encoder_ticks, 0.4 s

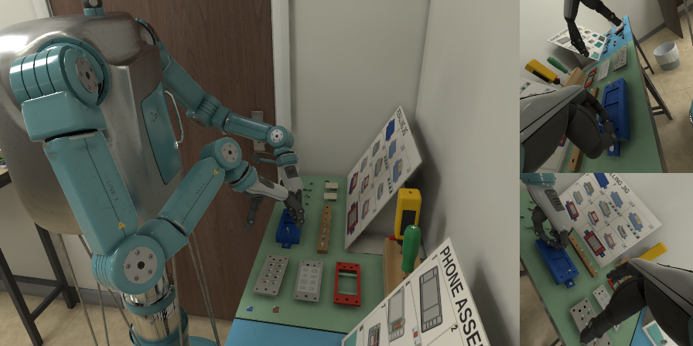R joints 13 21 -49 124 -6 -89 48, 357 -81 118, 0 0 -100, 100 9 0, 96, tips 15 -12 123, 21 106 124, 4 106 125. L joints 28 29 -46 81 71 -53 -54, 423 109 26, 2 -8 -100, -26 96 -8, 0, tips 18 -36 105, 19 -54 108, 6 -45 64. Torso joints 459. Base. Camera 328 -820 624, 1 89 -45, 100 -4 -6
2193,2281,1488,3455,1982,1033,2592,96,15,-12,123,21,106,124,4,106,125,2365,2375,1520,2975,2856,1441,1439,0,18,-36,105,19,-54,108,6,-45,64,459,0,0,2048

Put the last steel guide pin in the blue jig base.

2193,2281,1488,3455,1982,1033,2592,96,15,-12,123,21,106,124,4,106,125,2365,2375,1519,2975,2856,1442,1439,10,18,-27,106,18,-66,108,6,-45,66,459,0,0,2048
